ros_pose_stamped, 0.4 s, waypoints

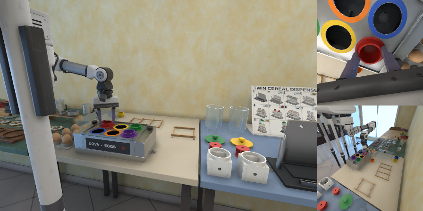R 513 -75 109, 0 0 -100, -62 78 0, 50. Base. Camera -148 -496 370, 94 23 -23, 24 -97 1
pose: {position: {x: 0.5133, y: -0.0747, z: 0.1093}, orientation: {x: 0.329, y: -0.944, z: -0.002, w: 0.000}}
gripper: {position: 0.0499}
base: {forward: 0.0000, left: 0.0000, turn_left: 0.000}

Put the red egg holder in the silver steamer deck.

pose: {position: {x: 0.5141, y: -0.0745, z: 0.1067}, orientation: {x: 0.333, y: -0.943, z: -0.001, w: 0.000}}
gripper: {position: 0.0679}
base: {forward: 0.0000, left: -0.0001, turn_left: 0.000}
